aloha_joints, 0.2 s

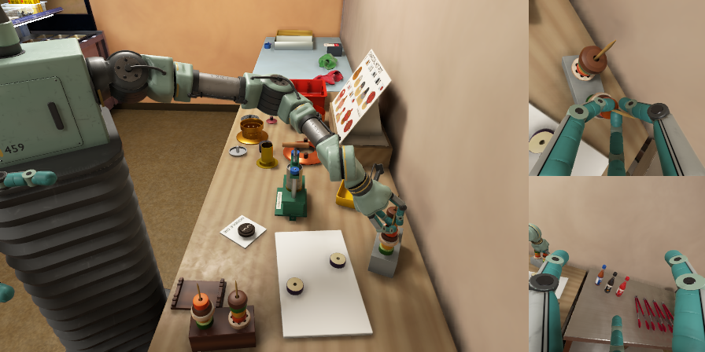R joints 46 20 -23 135 70 -83 140, 500 -7 506, 63 77 -7, 76 -63 -14, 142, tips 0 -82 147, 71 41 147, -71 41 147. L joints 37 75 -52 79 59 -69 -86, 475 718 162, 33 55 -76, 42 64 65, 8, tips 0 12 147, 9 -7 146, -10 -7 146. Torso joints 480. Base. Camera 886 129 764, -73 38 -57, 47 88 -2
[0.654, 1.309, -0.911, 1.379, 1.026, -1.204, -1.498, 0.05, 0.000, 0.012, 0.147, 0.009, -0.007, 0.146, -0.010, -0.007, 0.146, 0.809, 0.344, -0.402, 2.365, 1.222, -1.449, 2.441, 1.00, 0.000, -0.082, 0.147, 0.071, 0.041, 0.147, -0.071, 0.041, 0.147, 0.480, 0.000, 0.000, 0.000]

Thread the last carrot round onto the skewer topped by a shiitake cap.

[0.664, 1.318, -0.908, 1.391, 1.050, -1.224, -1.506, 0.23, 0.000, 0.016, 0.146, 0.020, -0.020, 0.150, -0.020, -0.020, 0.150, 0.810, 0.343, -0.403, 2.365, 1.222, -1.450, 2.443, 1.00, 0.000, -0.082, 0.147, 0.071, 0.041, 0.147, -0.071, 0.041, 0.147, 0.480, 0.000, 0.000, 0.000]
